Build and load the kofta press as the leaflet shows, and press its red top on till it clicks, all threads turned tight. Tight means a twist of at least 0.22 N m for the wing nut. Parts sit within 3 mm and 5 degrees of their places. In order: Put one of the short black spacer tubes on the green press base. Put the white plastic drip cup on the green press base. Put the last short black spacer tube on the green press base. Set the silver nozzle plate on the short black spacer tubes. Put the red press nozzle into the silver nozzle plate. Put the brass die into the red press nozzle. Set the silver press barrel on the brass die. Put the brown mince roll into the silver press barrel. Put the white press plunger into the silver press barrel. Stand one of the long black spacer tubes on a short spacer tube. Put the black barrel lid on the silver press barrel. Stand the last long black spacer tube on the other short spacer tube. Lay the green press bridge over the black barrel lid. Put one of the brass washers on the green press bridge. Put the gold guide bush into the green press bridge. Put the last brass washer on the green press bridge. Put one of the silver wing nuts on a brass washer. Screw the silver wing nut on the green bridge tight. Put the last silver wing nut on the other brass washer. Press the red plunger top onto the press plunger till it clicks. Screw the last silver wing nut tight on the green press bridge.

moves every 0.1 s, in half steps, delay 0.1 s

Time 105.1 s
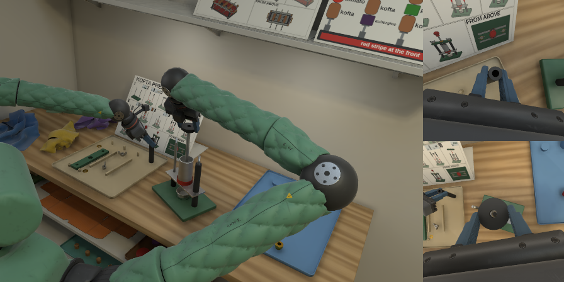C530 R498639511521587546591500459051e574604396 L461691569559577526541500409021e313623508

R497522497e508516517
R498540498 L498498500500500500494
R498560498
R498574498
R498578498e513528522
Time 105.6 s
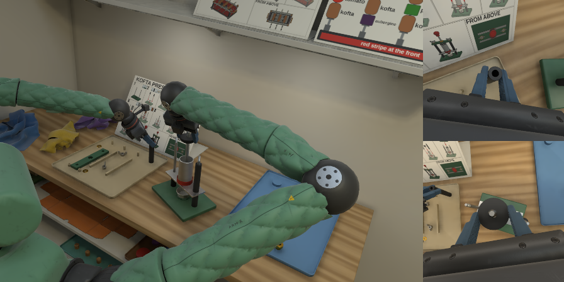C530 R498653511521587546591500459051e577609398 L461691569559577526540500409021e313623508

R497570497e511528522
R497558497e509522521
R497538497
R498520498
R498512498
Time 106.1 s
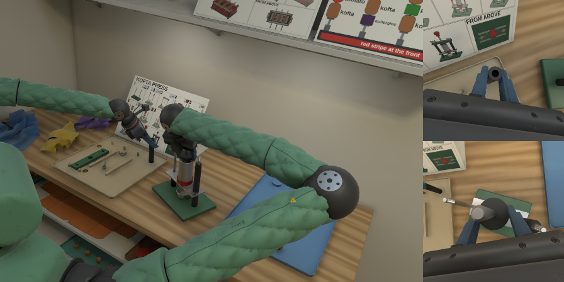C530 R498667511521587546591500459051e579613400 L461691569559577526541500409021e313623508

R498510498
hold
hold
R498498498
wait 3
R498498498500500500515
hold
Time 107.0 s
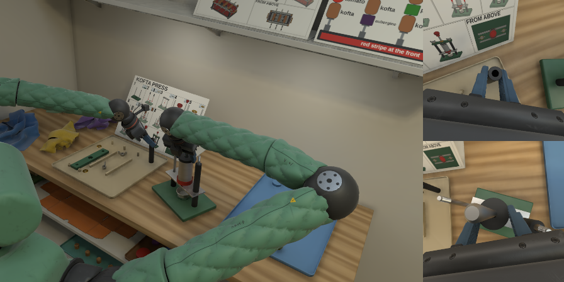C530 R498669511520587546591500459051e579614400 L461691569559577526541500409021e313623508

hold
hold
R498486498 L498490498
R497470497 L498476498
R495448485500508500500 L500452492e507490496
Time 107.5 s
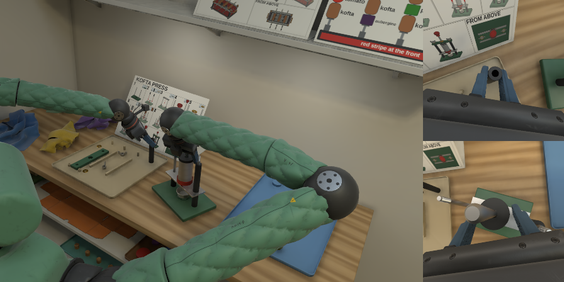C530 R498667511520587546591500459066e579613400 L461690569559577526541500409021e313623508

R490426465498520500500 L504430481e506478490
R495420448496530501500 L508414463e507470486
R505432440496534501500 L515412448e509466484
R523456438497538503478 L521416436500502500500e512464481
R540478438497538503500 L522420432e514462481
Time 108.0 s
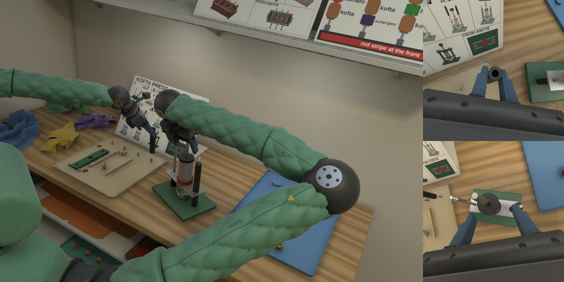C530 R499651500529588539580500440066e576605392 L464672561559577526541500409021e314612502

R554500437495538503500 L522424432500502500500e512464481
R564514437495540503500 L522424430e514464481
R574530437497538503500 L521424426500502500500e516464478
R581542439498536502500 L521422428e516464478
R583550441497534503500 L522426430500502498500e518466478
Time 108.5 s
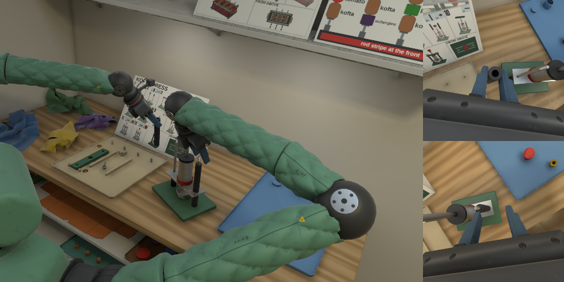C530 R515654484536590525555500417044e585618380 L470652542559577525539500408021e316599494

R584552443497534503500e541582454 L521424428
R584556445497534503500e536582447 L521426428500502500500
R583554447498534502500 L520428432
R584556451498534502500 L514440444500502500500
R586558455498534502500 L510454459
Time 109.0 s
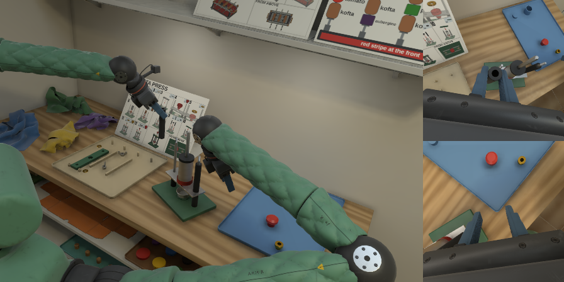C530 R538668470539591511527501404044e595644366 L476633524560576525538500408021e319589486

R572550464498528502500 L505476476
R544532478498518500500e511566485
R524516487498512500500e503524487
R516510490500508500500e499508486
R518512490500508500500e501510484
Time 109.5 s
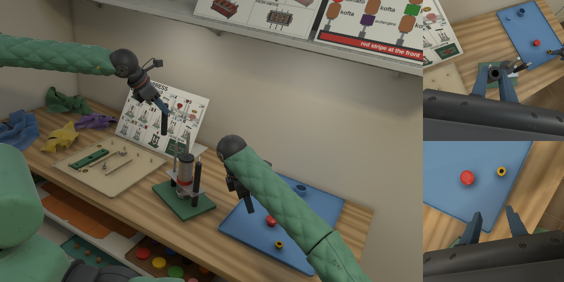C530 R552678463538593503508500400044e598661360 L478629520560576524537500407021e319588485

R520514489500508500500e499512488
R521512491500508500500e499504486 L500496498
R520512489500508500500e498502482
R520512489500508500500e498498480
R520514489500508500500e495490478
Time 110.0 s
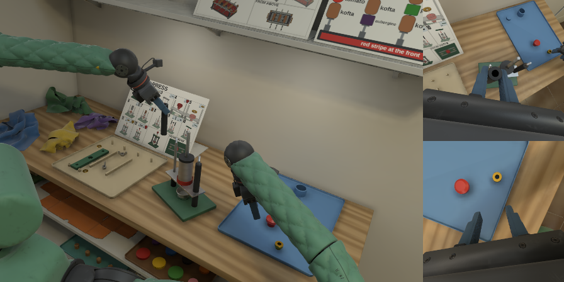C530 R558683461537593500501500400044e598664356 L478629520560576524537500407021e320588485

R524516489500510500500e494478471
R526518488500512502500
R527518490500510502500
R525518491500510500500
R527518492500512500500
